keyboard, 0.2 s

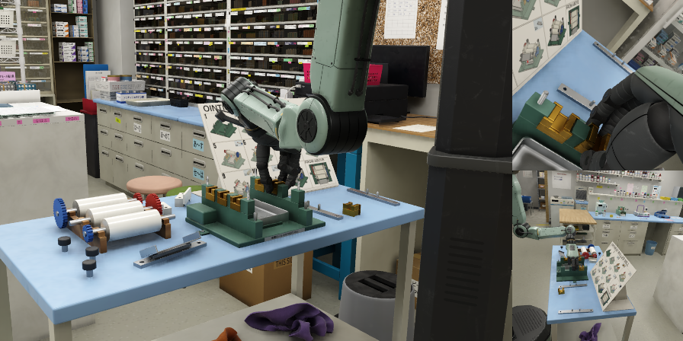R 55 334 1317, 1 100 3, 80 -2 60, 22, tips 19 36 148, 31 77 150, 8 78 150, -14 51 67. Base. Camera 420, 0 22 98, 100 -2 0

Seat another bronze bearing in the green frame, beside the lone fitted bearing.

> f4 x15
